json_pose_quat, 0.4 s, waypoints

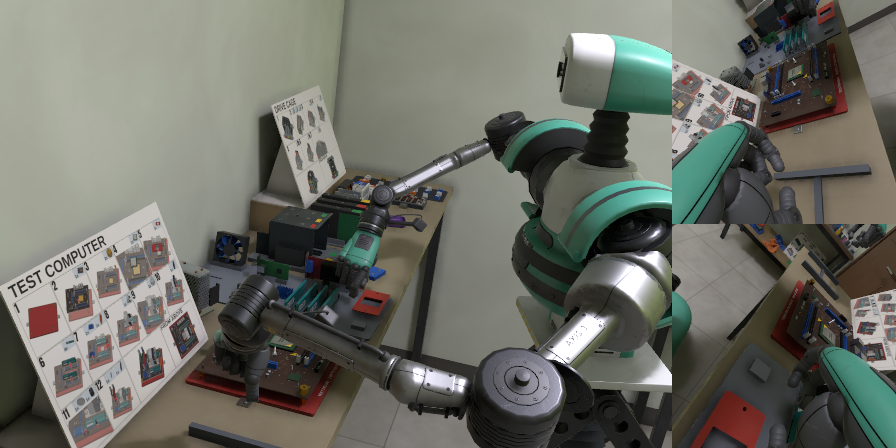R 359 -340 879, 9 -3 -100, 30 95 0, 26, tips 16 19 107, 16 75 107, 7 44 74, -10 40 66, -22 39 60. L 526 194 967, -1 0 -100, -18 98 0, 8, tips 18 -30 107, 18 -64 108, 7 -44 74, -10 -41 66, -22 -39 60. Base. Camera 434 1057 1565, -1 -94 -35, -99 -3 10
{"right": {"position": [0.359, -0.340, 0.879], "rotation": [0.048, 0.151, 0.987, -0.006], "gripper": 0.026, "thumb": [0.016, 0.019, 0.107], "index": [0.016, 0.075, 0.107], "middle": [0.007, 0.044, 0.074], "ring": [-0.010, 0.040, 0.066], "little": [-0.022, 0.039, 0.060]}, "left": {"position": [0.526, 0.194, 0.967], "rotation": [0.003, 0.089, -0.996, 0.002], "gripper": 0.008, "thumb": [0.018, -0.030, 0.107], "index": [0.018, -0.064, 0.108], "middle": [0.007, -0.044, 0.074], "ring": [-0.010, -0.041, 0.066], "little": [-0.022, -0.039, 0.060]}, "base": [0.000, 0.000, 0.000]}

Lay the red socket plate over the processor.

{"right": {"position": [0.305, -0.421, 0.864], "rotation": [0.067, 0.151, 0.986, -0.008], "thumb": [0.016, 0.018, 0.107], "middle": [0.007, 0.044, 0.073]}, "left": {"thumb": [0.018, -0.030, 0.106], "little": [-0.021, -0.039, 0.059]}}
